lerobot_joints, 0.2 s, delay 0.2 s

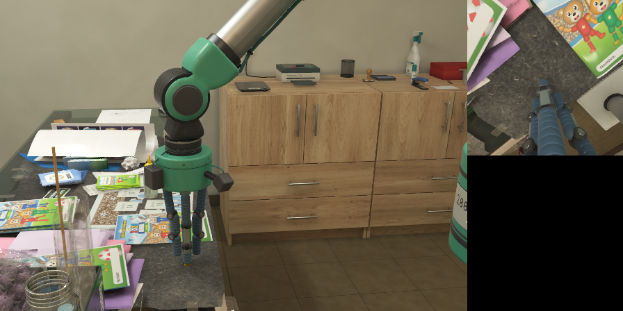R joints -13 38 17 78 0 47 13, 830 180 29, -1 0 -100, 0 -100 0, 25. Torso joints 158. Camera 845 1032 508, -11 -94 -32, -99 12 1
{"j1.pos": -12.7, "j2.pos": 38.2, "j3.pos": 16.9, "j4.pos": 78.4, "j5.pos": -0.2, "j6.pos": 47.0, "j7.pos": 12.9, "grip.pos": 20, "t1.pos": 157.5}

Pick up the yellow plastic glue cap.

{"j1.pos": -12.7, "j2.pos": 38.8, "j3.pos": 17.4, "j4.pos": 78.3, "j5.pos": -0.2, "j6.pos": 45.8, "j7.pos": 12.9, "grip.pos": 20, "t1.pos": 157.6}
